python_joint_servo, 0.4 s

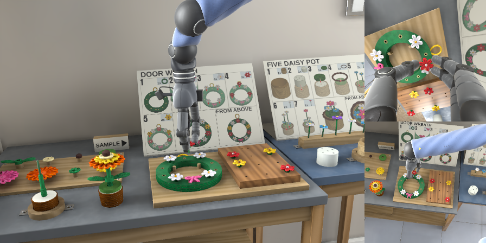R joints 124 -5 -125 94 -50 32 -133, 721 194 92, 0 -1 -100, 78 -62 1, 28, tips 0 -26 176, 15 24 178, -15 26 177. Torso joints 491. Camera -99 582 442, 87 -40 -30, -43 -90 -5
arm.servo_j([2.173, -0.083, -2.190, 1.636, -0.875, 0.554, -2.315])
arm.gripper.move(0.028)
arm.move_thumb(0.000, -0.026, 0.176)
arm.move_index(0.015, 0.024, 0.178)
arm.move_middle(-0.015, 0.026, 0.177)
torso.move(0.491)

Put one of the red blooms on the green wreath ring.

arm.servo_j([2.168, -0.083, -2.191, 1.638, -0.871, 0.541, -2.312])
arm.gripper.move(0.013)
arm.move_thumb(0.000, -0.013, 0.172)
arm.move_index(0.015, 0.015, 0.175)
arm.move_middle(-0.015, 0.016, 0.175)
